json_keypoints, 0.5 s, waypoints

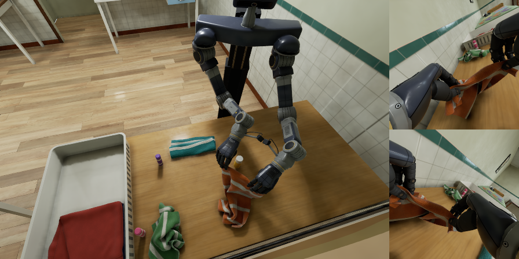R 629 -10 952, 39 -5 -92, 79 -50 36, 3, tips 14 38 124, 22 57 126, 4 55 126, -12 50 122, -27 51 110. L 705 108 953, 20 -34 -92, -78 51 -36, 1, tips 16 -37 125, 23 -53 126, 4 -53 126, -12 -47 122, -28 -49 109. Base. Camera 1006 -88 1733, -58 -12 -80, -18 98 -1
{"right": {"points": [582.4, -4.6, 1062.9, 619.8, -4.5, 948.3, 638.0, -16.1, 956.5], "thumb": [14.4, 38.0, 124.2], "index": [22.3, 56.7, 125.6], "middle": [4.3, 55.4, 126.3], "ring": [-12.3, 49.8, 122.2], "little": [-27.1, 50.8, 109.5]}, "left": {"points": [680.1, 149.1, 1063.7, 696.5, 113.7, 949.7, 712.9, 103.1, 957.3], "thumb": [16.2, -36.9, 125.4], "index": [22.9, -52.8, 126.5], "middle": [4.1, -52.9, 126.3], "ring": [-12.3, -47.2, 121.6], "little": [-27.6, -49.3, 109.2]}, "base": [0.0, 0.0, 0.000]}

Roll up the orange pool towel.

{"right": {"points": [560.7, 3.3, 1118.2, 615.8, -4.3, 1011.4, 630.4, -13.6, 1021.4], "thumb": [18.6, 69.2, 109.2], "index": [20.0, 39.1, 118.0], "middle": [4.9, 45.1, 121.3], "ring": [-12.9, 48.1, 121.6]}, "left": {"points": [663.3, 165.5, 1119.5, 693.5, 117.8, 1013.2, 708.1, 108.5, 1023.3], "thumb": [19.6, -72.5, 108.0], "index": [18.6, -31.9, 117.1], "middle": [4.7, -43.0, 120.9], "ring": [-13.0, -46.9, 121.3], "little": [-27.5, -49.6, 109.2]}, "base": [0.0, -0.1, 0.000]}
